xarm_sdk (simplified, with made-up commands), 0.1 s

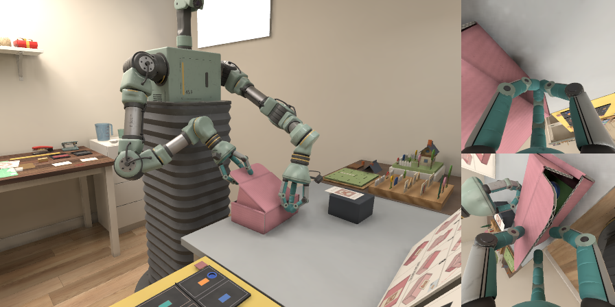R 395 -18 935, 62 34 -71, -76 6 -64, 46, tips 0 -33 147, 26 15 146, -26 15 146. L 579 2 860, 2 -31 -95, 100 7 0, 0, tips 0 9 143, 7 0 143, -4 -1 143. Base. Camera 1034 -722 1236, -69 69 -22, 70 71 1
right.set_servo_cartesian([394.6, -18.0, 935.1, -137.8, 17.4, -79.5])
right.set_gripper_position(277)
right.move_thumb(0.0, -33.4, 146.8)
right.move_index(25.8, 14.6, 146.3)
right.move_middle(-26.3, 15.4, 146.1)
left.set_servo_cartesian([579.2, 1.9, 859.9, -179.8, 18.0, 93.9])
left.set_gripper_position(0)
left.move_thumb(0.0, 9.2, 143.5)
left.move_index(7.2, -0.1, 142.5)
left.move_middle(-3.8, -1.2, 142.9)
base.move(0.0, 0.0, 0.0)

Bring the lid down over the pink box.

right.set_servo_cartesian([388.7, -18.4, 917.6, -137.9, 17.4, -79.5])
right.set_gripper_position(272)
right.move_thumb(0.0, -31.9, 146.6)
right.move_index(25.7, 14.3, 146.4)
right.move_middle(-26.1, 15.5, 146.1)
left.set_servo_cartesian([578.0, 2.2, 877.4, -179.8, 18.1, 93.9])
left.set_gripper_position(9)
left.move_thumb(0.0, 13.0, 144.3)
left.move_index(9.7, -2.1, 144.6)
left.move_middle(-6.3, -1.2, 144.4)
